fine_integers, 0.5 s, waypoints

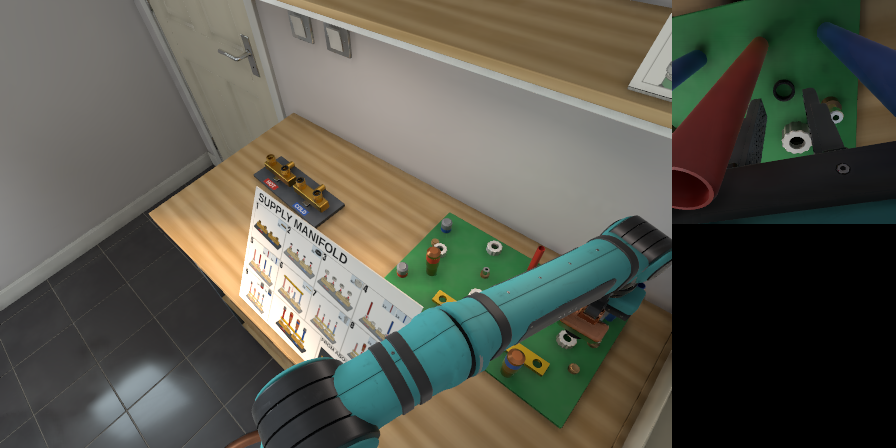R 799 -165 49, 0 0 -100, 13 -99 0, 34. Base. Camera 269 -177 833, 32 54 -78, 76 -64 -13
79944,-16511,4878,31347,1967,47,3366,0,0,0

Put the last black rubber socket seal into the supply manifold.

80004,-16529,2524,31347,1971,47,3366,-1,-3,0
